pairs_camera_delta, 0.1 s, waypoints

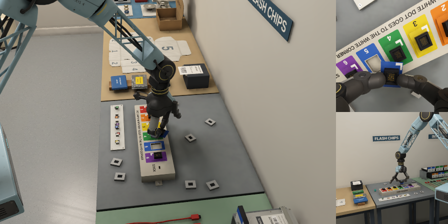R -29 70 1221, -1 78 62, 40 -57 72, 18, tips 0 -23 158, 30 109 169, 0 18 160, -30 110 169. Camera 899, 1 -78 -62

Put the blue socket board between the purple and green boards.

position x=-10 y=+18 z=-14 rotation rx=+0.3 ry=-15.8 rz=-12.6 grip=-15 thumb thumb_x=+0 thumb_y=+2 thumb_z=-1 index index_x=+0 index_y=+1 index_z=-1 middle middle_x=+0 middle_y=-4 middle_z=-2 ring ring_x=+0 ring_y=+7 ring_z=-6
